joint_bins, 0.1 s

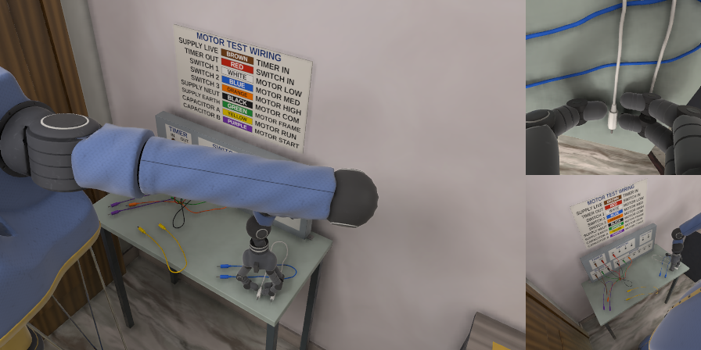R joints 78 73 -123 116 -57 -23 -151, 424 -522 3, -9 -9 -99, 19 -98 8, 15, tips 0 -19 158, 15 18 160, -15 18 160. Torso joints 904. Camera -417 -861 1178, 73 30 -61, 40 -91 3

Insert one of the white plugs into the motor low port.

128 128 128 128 128 128 128 13 128 129 128 128 127 128 128 127 128 128
